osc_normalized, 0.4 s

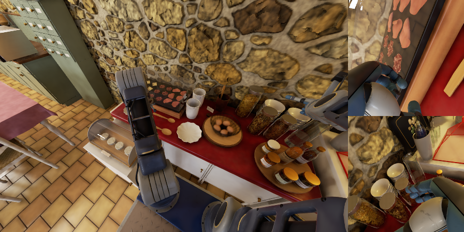R 668 -238 464, 80 43 -43, 26 -88 -39, 81, tips 13 -10 103, 18 89 104, 3 90 105, -11 90 102. L 677 527 107, 3 36 -93, -100 2 -2, 16, tips 14 -20 91, 14 -59 92, 5 -37 62, -8 -34 55. Camera 132 37 768, 60 31 -74, 46 -89 0

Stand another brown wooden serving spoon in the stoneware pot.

[0.000, -0.001, 0.000, 0.000, 0.000, 0.000, -1.00, 0.000, 0.000, 0.000, 0.000, 0.000, 0.000, 0.000, 0.000, 0.000, 0.000, 0.000, 0.000, 0.045, 0.034, -0.421, -0.025, -0.001, 0.023, 0.61, 0.000, 0.000, 0.000, 0.000, 0.000, 0.000, 0.000, 0.000, 0.000, 0.000, 0.000, 0.000]
